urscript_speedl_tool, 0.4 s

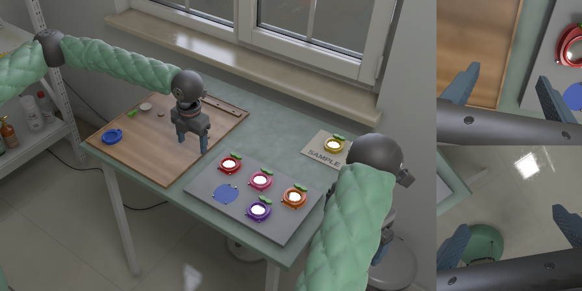R 241 725 529, 0 100 0, 57 0 -82, 110. L -99 907 1008, 1 100 0, 79 0 -61, 76. Camera 995, -2 67 74, 100 2 0

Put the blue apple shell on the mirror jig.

speedl(in_tool([0.000, 0.000, 0.000, 0.00, 0.00, 0.00]), a=5) # right
rq_move(0) # right
speedl(in_tool([-0.056, -0.237, 0.000, 0.00, 0.00, 0.00]), a=5) # left
rq_move(79) # left
